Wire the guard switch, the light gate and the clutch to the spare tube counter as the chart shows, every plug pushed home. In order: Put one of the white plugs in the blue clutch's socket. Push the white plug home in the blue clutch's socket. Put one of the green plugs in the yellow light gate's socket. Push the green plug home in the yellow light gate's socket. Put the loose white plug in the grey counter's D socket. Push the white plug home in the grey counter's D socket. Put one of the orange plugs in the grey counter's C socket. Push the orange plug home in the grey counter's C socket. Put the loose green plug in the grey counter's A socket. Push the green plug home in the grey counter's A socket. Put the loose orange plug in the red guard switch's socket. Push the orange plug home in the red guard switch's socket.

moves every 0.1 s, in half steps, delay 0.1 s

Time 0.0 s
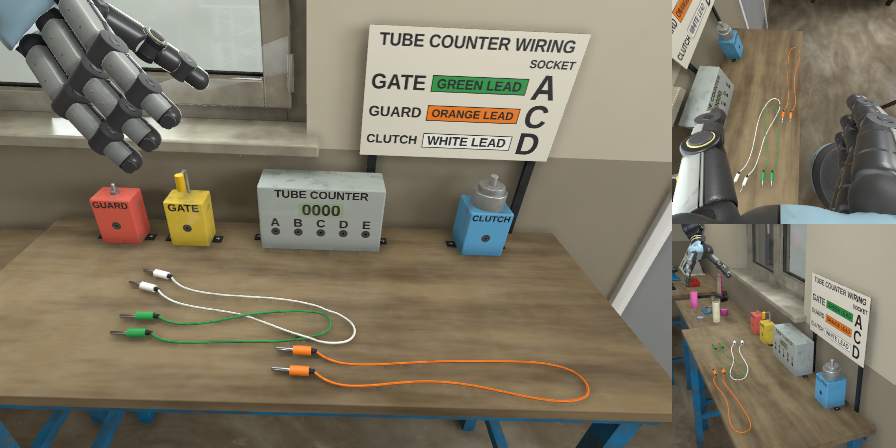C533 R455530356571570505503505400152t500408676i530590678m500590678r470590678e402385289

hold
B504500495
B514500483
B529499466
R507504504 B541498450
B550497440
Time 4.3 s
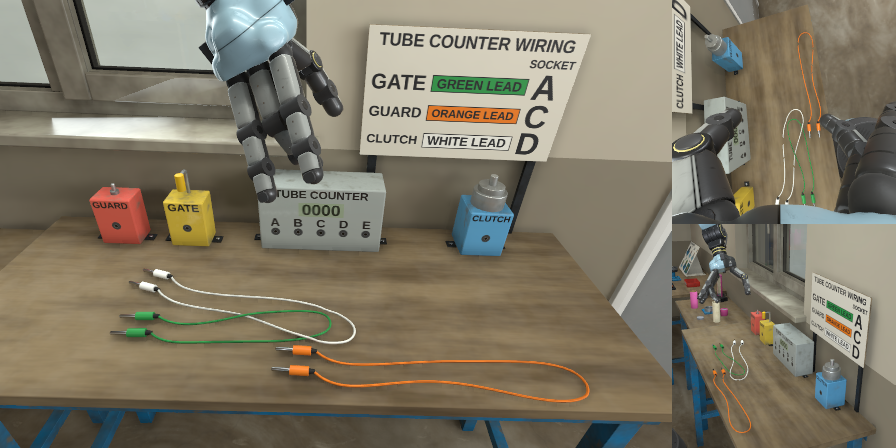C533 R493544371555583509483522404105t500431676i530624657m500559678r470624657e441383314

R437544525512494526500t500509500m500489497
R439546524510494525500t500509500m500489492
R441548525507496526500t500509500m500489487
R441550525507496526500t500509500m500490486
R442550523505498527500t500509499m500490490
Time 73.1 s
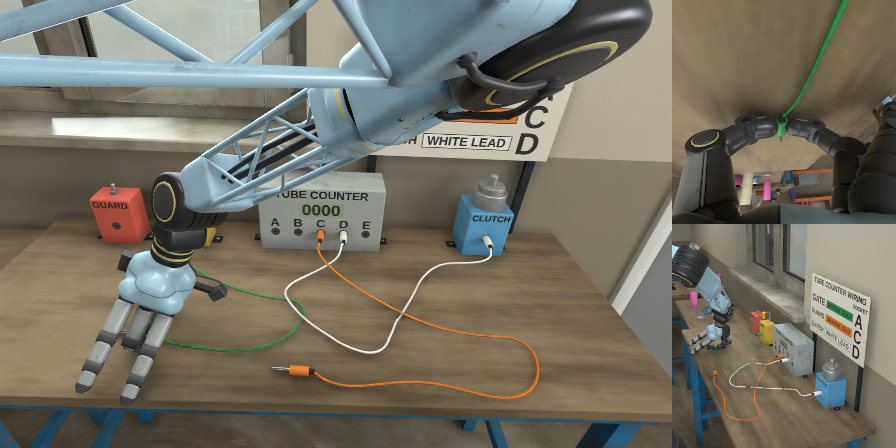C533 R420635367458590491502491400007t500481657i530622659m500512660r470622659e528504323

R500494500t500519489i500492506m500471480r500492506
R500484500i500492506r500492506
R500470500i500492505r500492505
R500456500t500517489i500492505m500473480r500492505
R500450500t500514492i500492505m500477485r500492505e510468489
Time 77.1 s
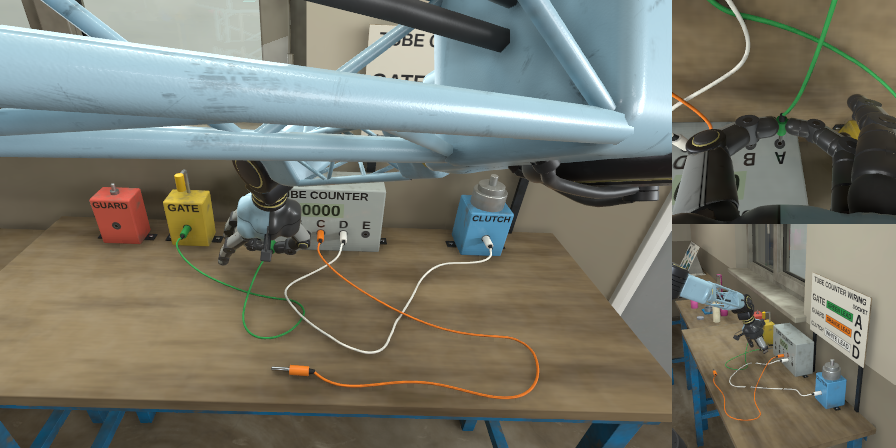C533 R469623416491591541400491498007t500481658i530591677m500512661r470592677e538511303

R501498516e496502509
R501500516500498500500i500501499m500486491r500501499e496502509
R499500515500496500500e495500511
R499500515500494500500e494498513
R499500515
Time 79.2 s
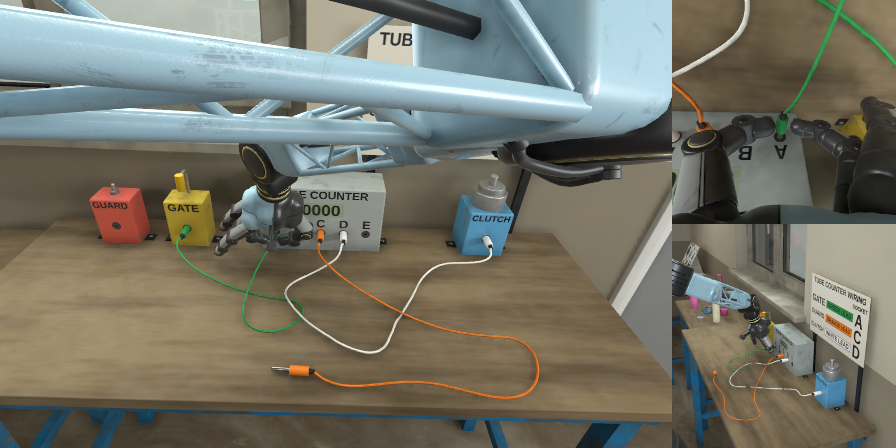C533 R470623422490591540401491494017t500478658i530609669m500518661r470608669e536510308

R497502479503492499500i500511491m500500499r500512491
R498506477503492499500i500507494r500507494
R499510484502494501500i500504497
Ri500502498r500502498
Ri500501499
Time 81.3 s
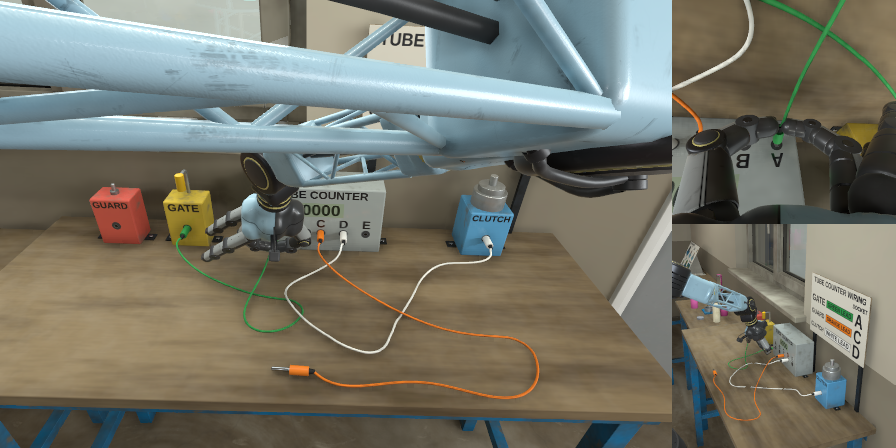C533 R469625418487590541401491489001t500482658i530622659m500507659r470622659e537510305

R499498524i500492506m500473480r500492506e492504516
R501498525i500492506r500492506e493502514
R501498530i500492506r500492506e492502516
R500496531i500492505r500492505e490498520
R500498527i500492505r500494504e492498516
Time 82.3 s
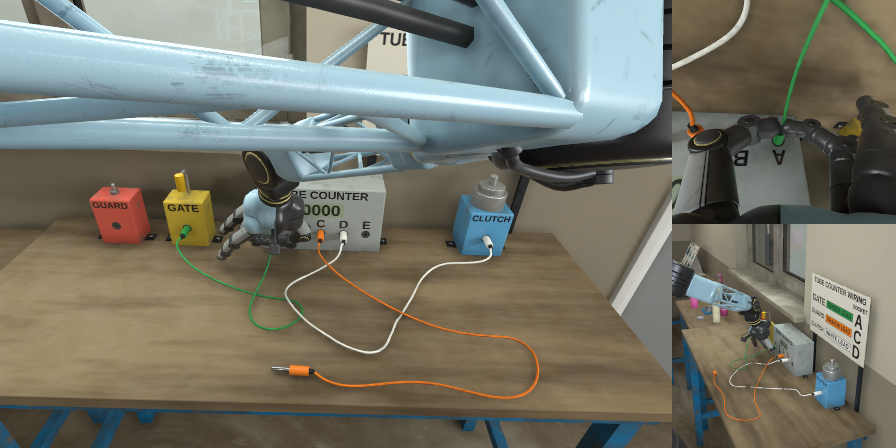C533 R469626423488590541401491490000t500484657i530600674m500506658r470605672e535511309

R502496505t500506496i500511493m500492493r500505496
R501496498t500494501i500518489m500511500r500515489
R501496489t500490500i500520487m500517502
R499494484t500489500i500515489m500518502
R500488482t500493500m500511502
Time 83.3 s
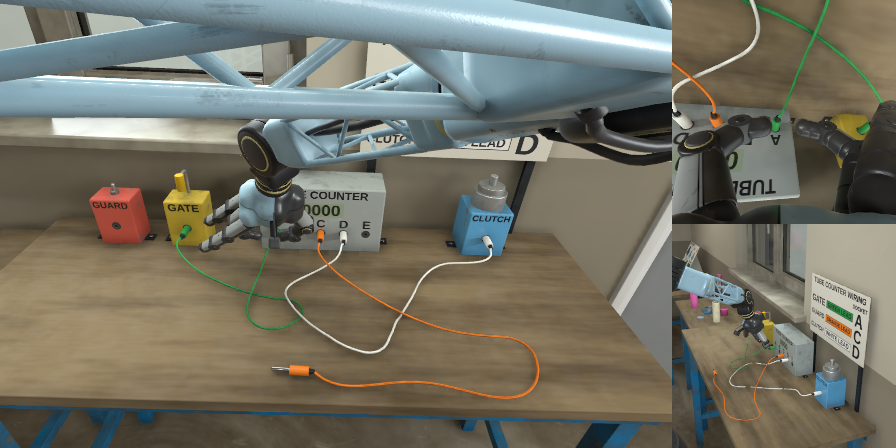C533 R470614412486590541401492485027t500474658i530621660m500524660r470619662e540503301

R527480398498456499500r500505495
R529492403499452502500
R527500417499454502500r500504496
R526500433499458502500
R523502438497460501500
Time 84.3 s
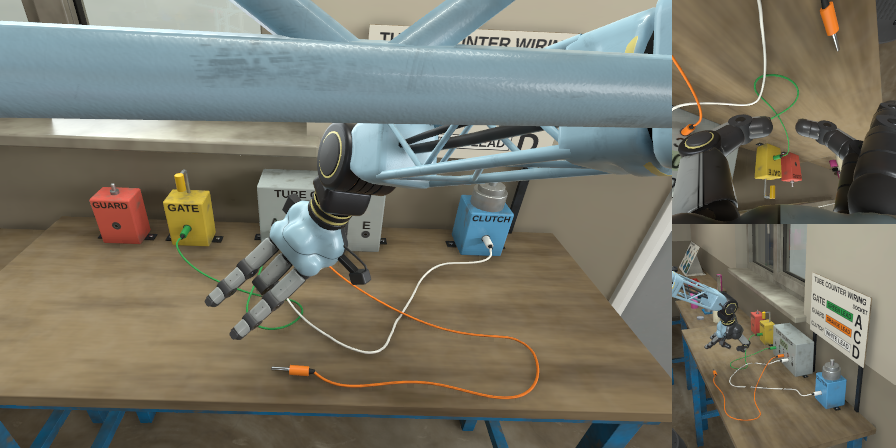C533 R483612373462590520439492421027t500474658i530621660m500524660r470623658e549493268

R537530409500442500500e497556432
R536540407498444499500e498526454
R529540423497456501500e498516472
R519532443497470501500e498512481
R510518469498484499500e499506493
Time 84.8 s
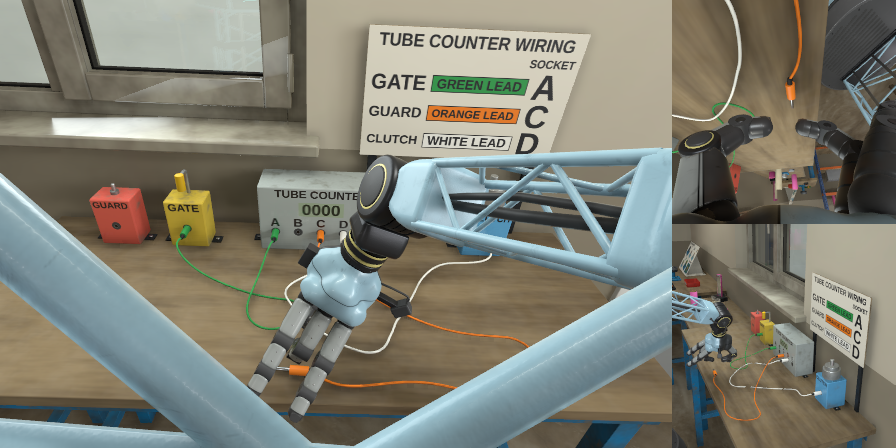C533 R491619352457590502479492403027t500474658i530621660m500524660r470625657e549506251

R503508488
hold
hold
R497522501500492500500
R497546501500484500500
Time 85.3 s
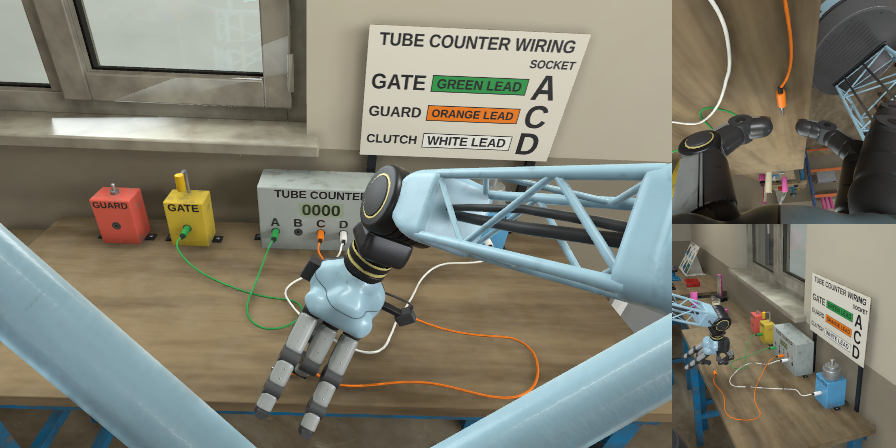C533 R491621349458591499483492402027t500474658i530621660m500524660r470625656e549507249

R496556503500484500500e495536529
R497548501498488499500e495532524
R496540498e495530515
R500530500e497518507
R499518502
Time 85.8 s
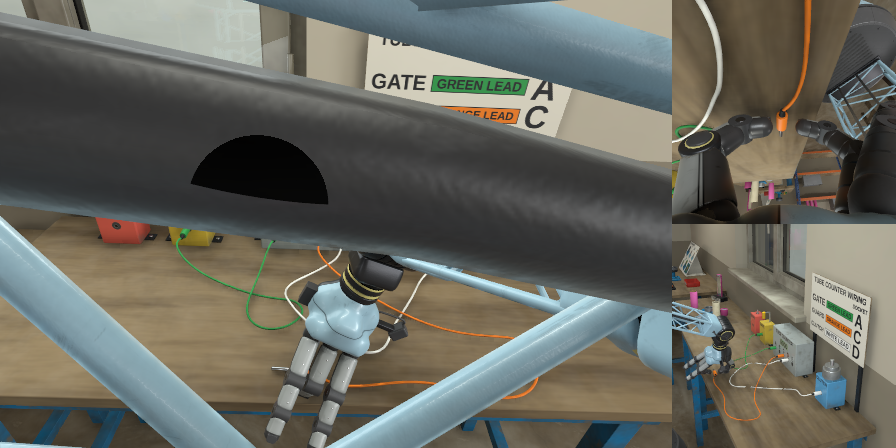C533 R491633349458590494494491401027t500474658i530621660m500524660r470625656e548515255

hold
Rt500499501
R501502498500500500500
hold
hold
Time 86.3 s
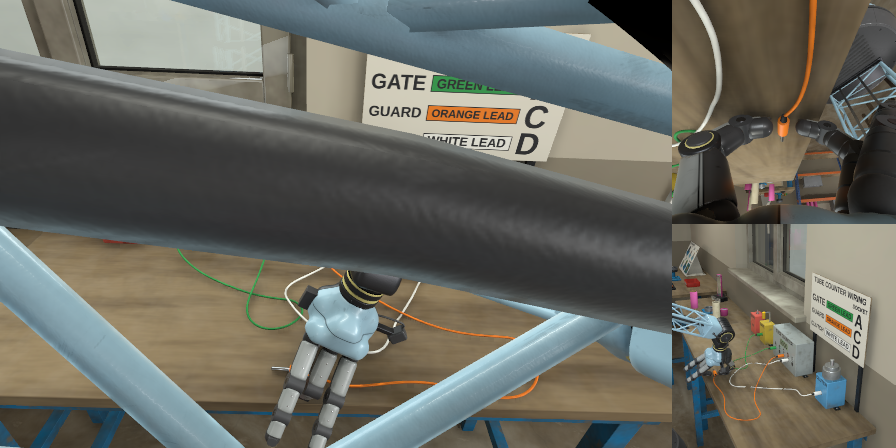C533 R491635349458591495494492401027t500474657i530621660m500524660r470625656e548516256

Rt500500501i500503497m500498500
Rt500504501m500495500
hold
R498502499m500495500
Rt500503500m500495500
Rm500495500
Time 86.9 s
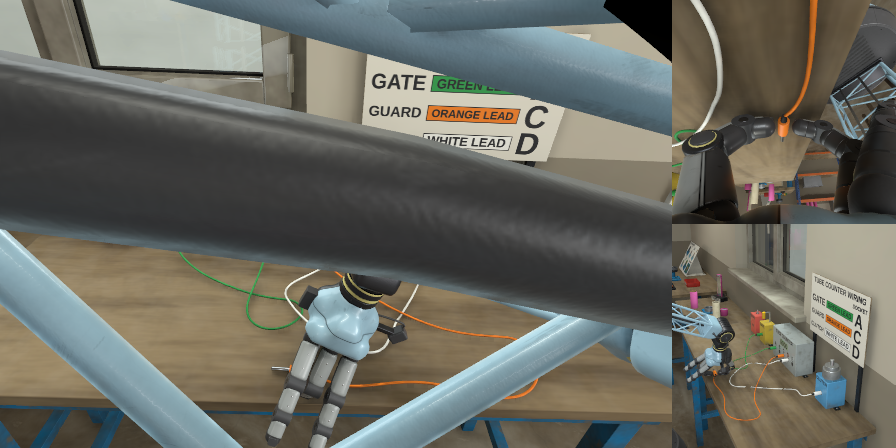C533 R491635349458591495494492401018t500478657i530620661m500520660r470625656e548516255

Rt500503500m500495500
Rt500503501m500495500
Rt500504501m500495500
Rt500499500m500499499
Rt500505496i500502498m500489493r500496504
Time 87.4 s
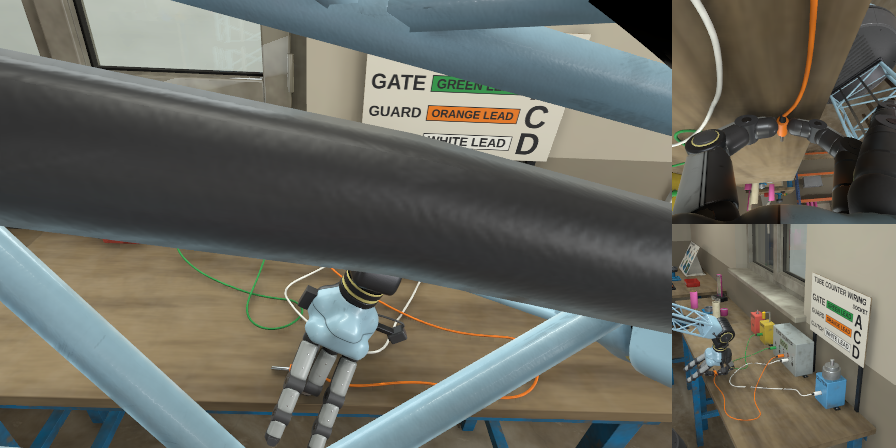C533 R491635349458591495494492401009t500481658i530620661m500513661r470625656e548516256

Rt500512492i500499501m500479485r500493506
R500498500t500517490i500495504m500473481r500493506
R500488500t500514492i500493506m500477485r500492506
R500476500t500512494i500491507m500481489r500492506
R500462500t500509496i500491506m500486492r500492506
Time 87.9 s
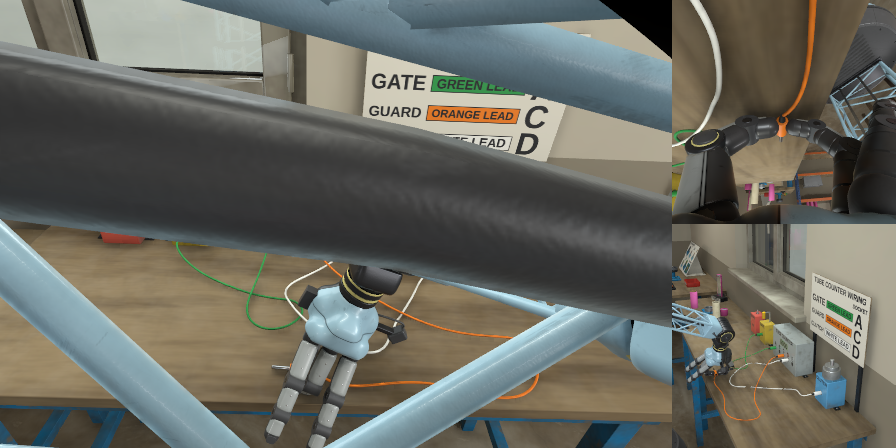C533 R491634349458591495494491401007t500481657i530615665m500512660r470617663e548515256

R500452500t500508496m500486493r500492505e505472489
R500450500m500486492r500492505e504472491
R498458499i500496502r500492505e503476493
R500476500i500496502r500492505e502486496
hold
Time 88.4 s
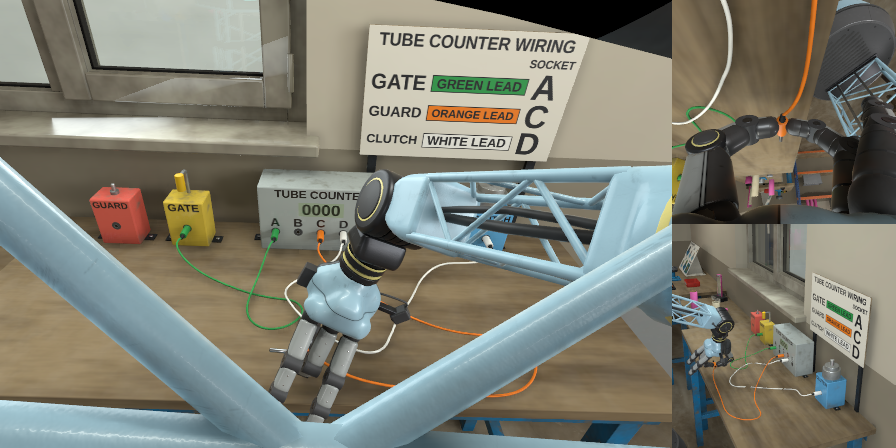C533 R490623349458591495494491401007t500482657i530605672m500512660r470605672e549508254

R500500500i500496502r500497501
hold
R497498501i500496502r500499500
R480488510500508500500i500497501r500497501
R457476519500516500500i500497501r500496502
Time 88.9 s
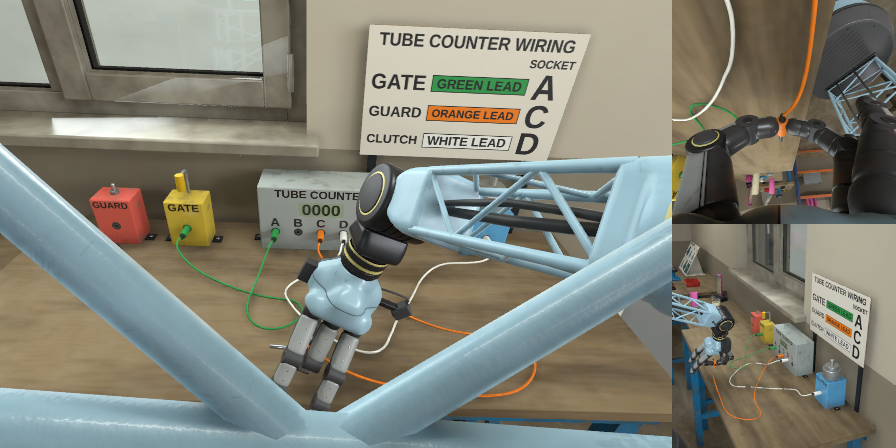C533 R490622349458591495494491401007t500482657i530600674m500512660r470599675e549508254

R433466532500524500500t500509495i500497501m500485491e501488521
R419462539499530502500t500511494i500497501m500482489e500492527
R409464545499534502500t500513493m500479487e499494539
R405468545499536502500t500514491m500477484e498494546
R402478546499536502500t500516490m500474482e495500556
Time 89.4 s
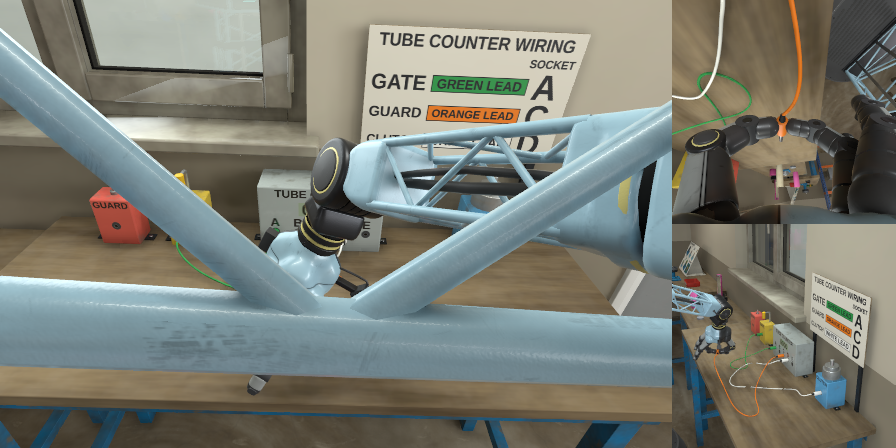C533 R474614357457590503472490404007t500482657i530595676m500512660r470595676e549505260

R402488546499536502500t500518489m500472480e493510561
R401496548500536500500e490522566
R399498547500536500500t500519488m500470478e484536570
R399500547502538501500e480546568
R399500547501538503500e473560569
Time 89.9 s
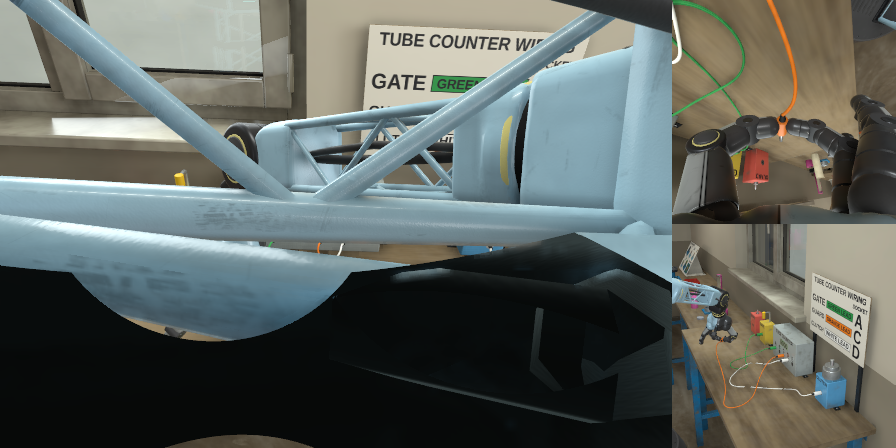C533 R449611370460590515443489418007t500482658i530594676m500512660r470595676e547508277

R401502548499538502500e468572571
R400500550500536500500e459582576
R401500548500536500500e449586578
R401500548500538500500e442588579
R404502547500538500500e440560591
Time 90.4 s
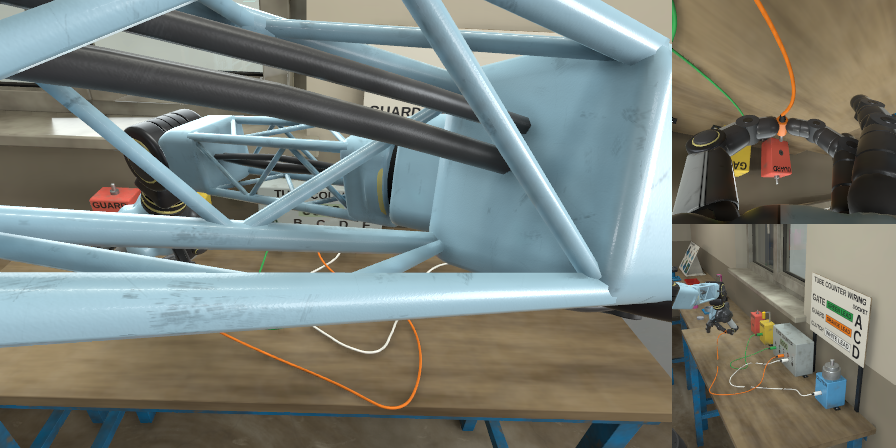C533 R423611382466590527420488441007t500482658i530594676m500512661r470595676e538526296

R407502546501536498500e437534603
R412504544503532499500e434516604
R417506542502532501500e433504601
R423512545500530500500e427516591
R426520551500530500500e421522586
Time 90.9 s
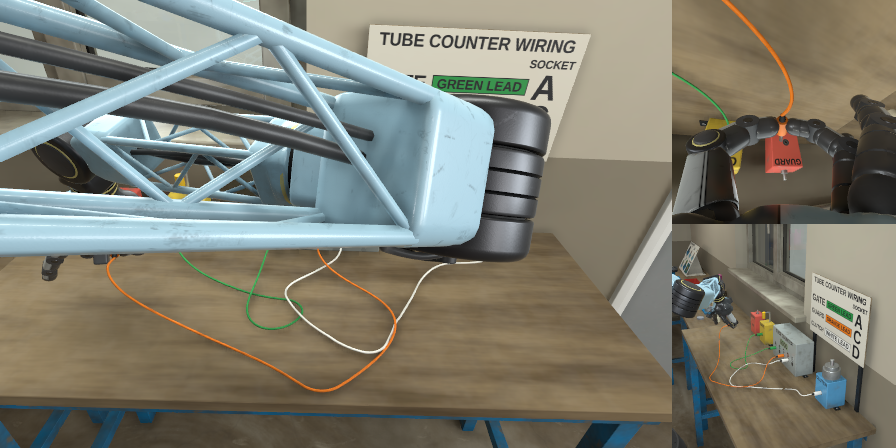C533 R400612394476590536406487468007t500482658i530594676m500512661r470595676e521534321

R433532552500528500500e420514581
R445540553500526500500e427506573
R459542549500522500500e435492564
R469540541500518500500e447492550
R482526529502512501500
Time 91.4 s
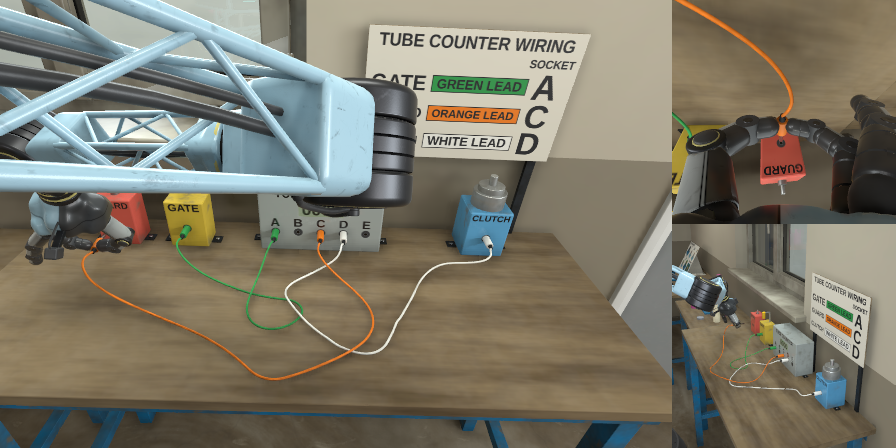C533 R384620407485591539401487492007t500482658i530594676m500512661r470595676e502537341

R491514514
hold
Rt500516490i500498501m500474482r500498501
Rt500513493i500495502m500479487r500496502
R501502507t500510495i500495502m500484491
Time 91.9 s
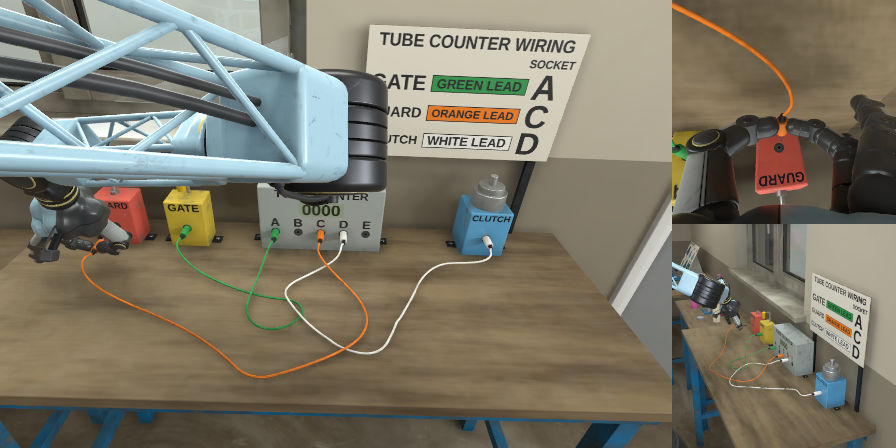C533 R382623411486590541401487497007t500482658i530594676m500512661r470595677e498537345

R502502523500502500500i500499501m500485491r500498500
R501502534i500502499r500501499
R500500533
R499500526
R499498520i500502499r500502499
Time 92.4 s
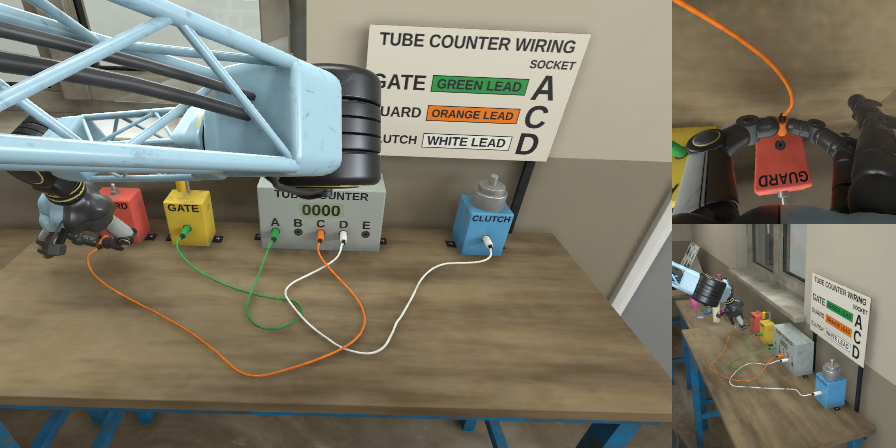C533 R382624417487590541401487498007t500482658i530592677m500512661r470592677e496536347

R501500516e494502504
R501498516500498500500e496500503
R501500516500496500500e496500503
R500498518500494500500
R500500513t500510494i500501500m500483490
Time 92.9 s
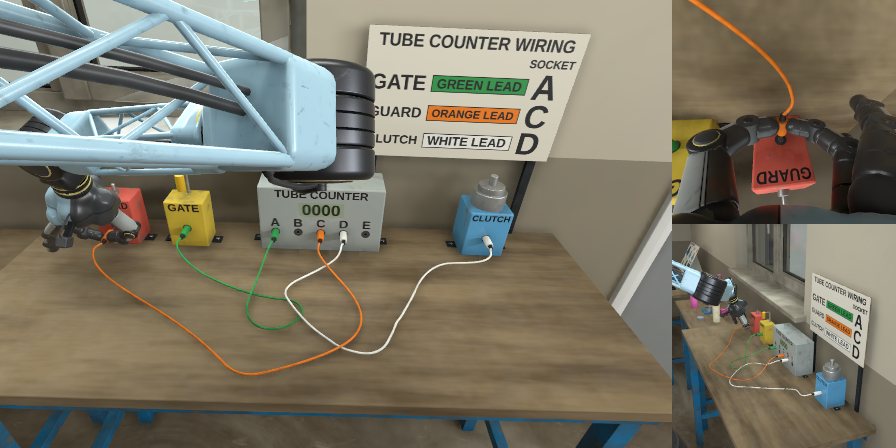C533 R382624421486591540401487496007t500482658i530593676m500512661r470594676e495535348

Rt500512493m500480488r500501500
Rt500514491m500478485
Rt500516490m500475483
Rt500518489m500473481
Rt500509495m500485492
Rt500499500m500499500
Rm500501500
Rt500499500
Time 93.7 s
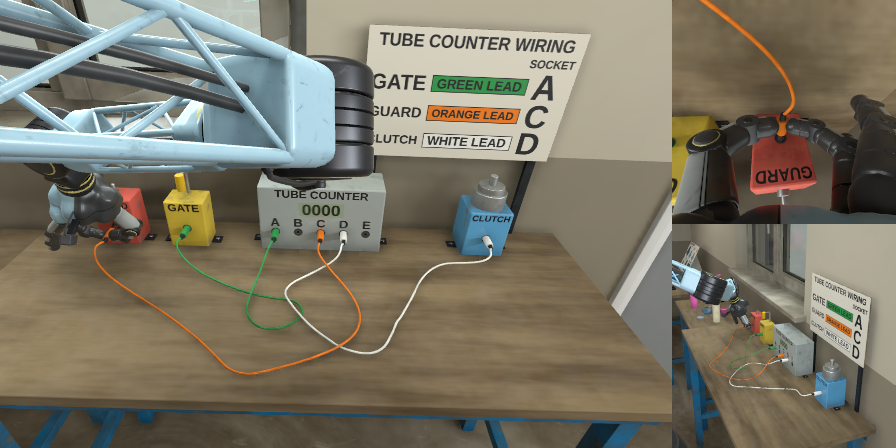C533 R382624423486591540401487495007t500482658i530595676m500512661r470595676e494534349

Rt500499500m500501500
Rt500498500m500501500
Rt500494500m500505500
Rt500495500m500505500
Rt500498500i500502499r500502499
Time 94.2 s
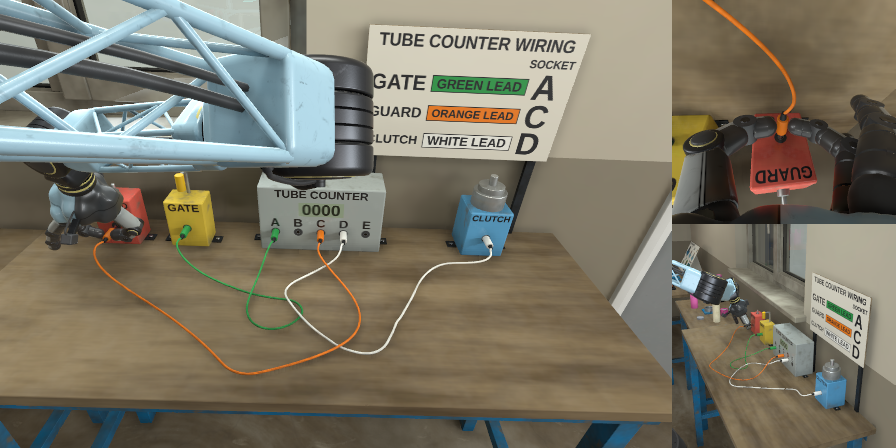C533 R382624423486591540401487495015t500478658i530595676m500516661r470595676e494534349

Rt500501500i500515492m500502499r500515492
R499500493500498500500t500503500i500517491r500522487
R497500483502494501500i500516490r500521486
R498502477503492499500i500516489r500514490
R500506478503492499500i500513490r500509493
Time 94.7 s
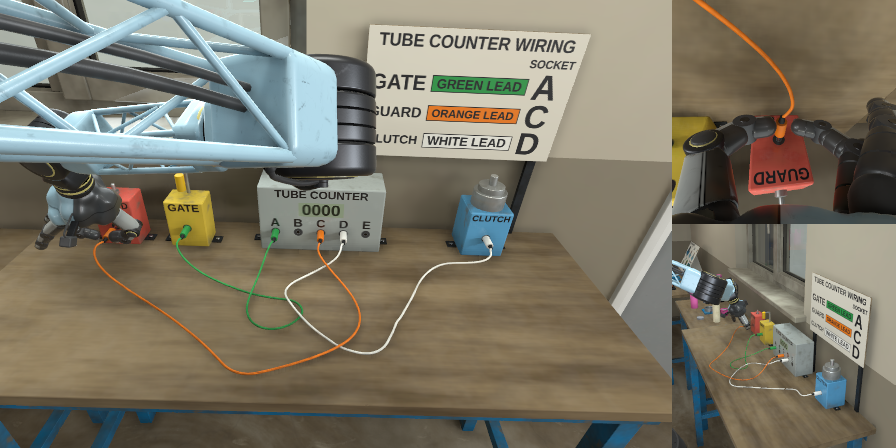C533 R381624421484590540401487492017t500479658i530613666m500519660r470617663e495534348

R499508484500494500500
Ri500503497r500502498
Ri500504496
Rr500501499
Ri500505496r500503497
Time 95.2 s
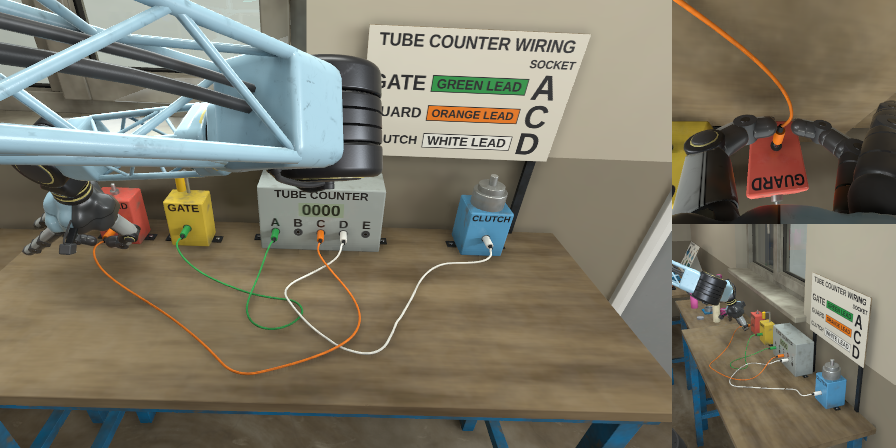C533 R381625418483590540402487489016t500479658i530621660m500519660r470622660e496534347

Rt500503500i500504497m500496500r500503497
Rt500505500m500495500
Rm500495500
Rt500504500m500495500
Rt500504500m500495500
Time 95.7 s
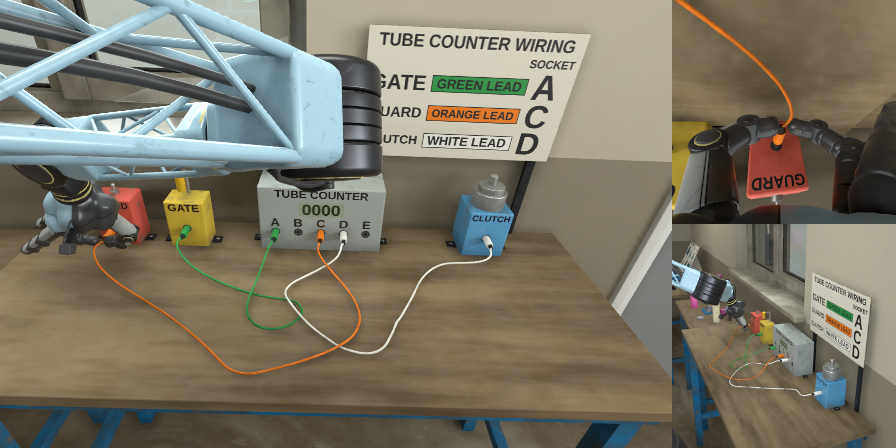C533 R381625418483590540402487489008t500483658i530623658m500515660r470621660e496534347

Rt500499500m500494500
Rt500498499m500494499
Rm500493499
Rm500493499
hold
Rt500509496i500499500m500489493r500502498
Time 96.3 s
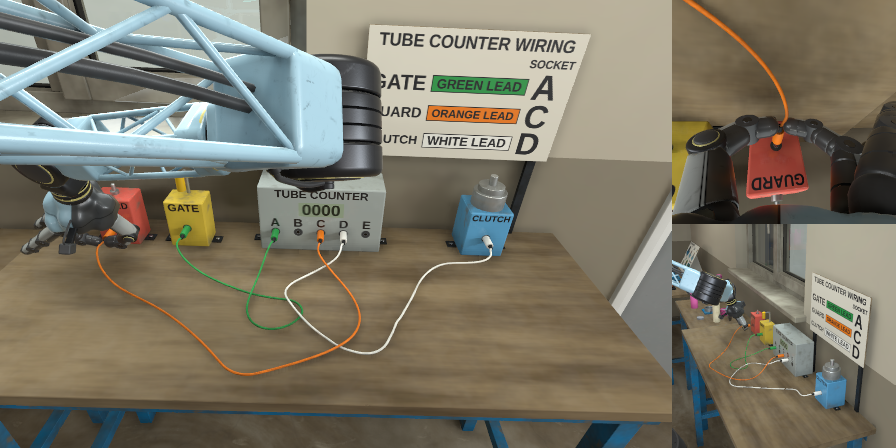C533 R381625418483590540402487489004t500481658i530623658m500509661r470621660e496534347

Rt500515492i500496503m500480485r500498501
Rt500521488i500493506m500473478r500495504
Ri500494505m500473479r500493505
R500500504i500495504m500472479r500495504
R501500512t500518489i500495503r500497502
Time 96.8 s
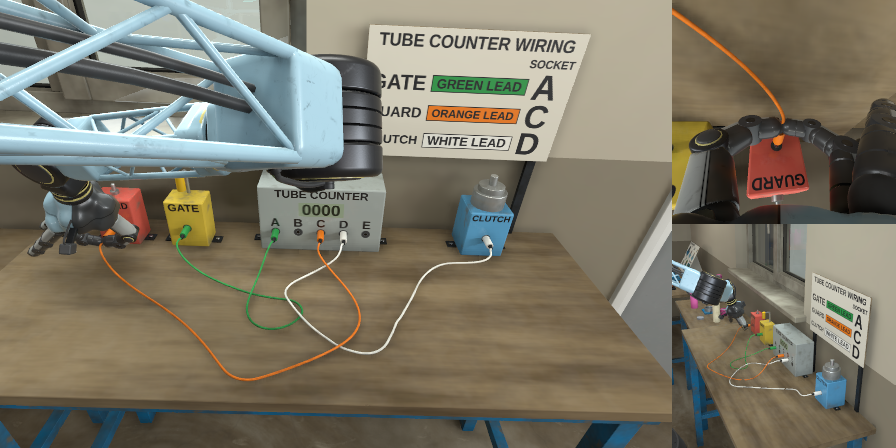C533 R381625418483590540402487489000t500485657i530614666m500507660r470612667e496534347

R499500520i500496503e494502504
R498498521i500497502r500500499
R500498522i500495503r500501499
R503498526i500498501
R502500528i500498501
